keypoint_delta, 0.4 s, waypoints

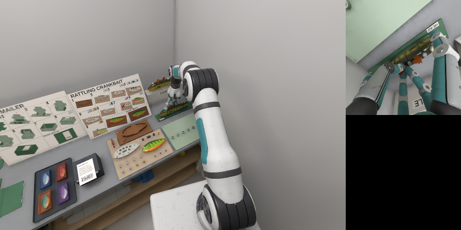R 17 733 743, 0 100 0, -49 0 87, 0, tips 0 -7 146, 89 -29 145, 6 7 147, -5 6 148, -90 -29 145. Base. Camera 814, 0 76 65, 100 0 0

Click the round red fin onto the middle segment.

R499508500521500463480500535t500535466i501500500m477471469r523469467l500499500 B500500500
